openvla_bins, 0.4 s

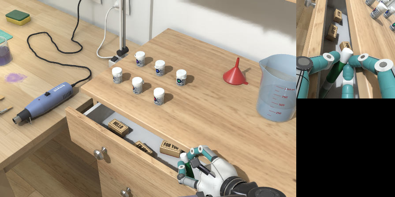R 99 153 838, -47 -22 85, 83 -42 35, 13, tips 0 -19 146, 8 9 143, -7 9 143. Camera 650, 1 -75 -66

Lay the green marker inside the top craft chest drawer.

128 128 128 128 128 128 30 128 124 129 131 131 129 125 131 129
